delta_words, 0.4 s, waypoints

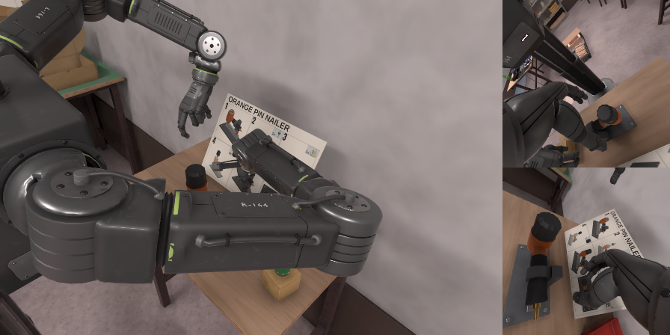R -11 578 652, 1 100 0, -9 0 100, 31, tips 13 18 104, 20 62 106, 5 61 105, -8 34 56, -18 33 50. L -136 462 752, 12 98 14, 63 -19 75, 76, tips 13 5 104, 20 -83 105, 5 -84 105, -9 -34 55, -18 -33 50. Base. Camera 795, 1 63 78, 100 -1 0

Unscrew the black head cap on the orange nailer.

R right 0 open 1t500500500i500500500m500500500r500500500l500501500 L left 12 down 65 near 19 tipaway 1 cw 46 tipright 3 close 1t500500500i500500500m500500500r500500500l500500500 B500500500
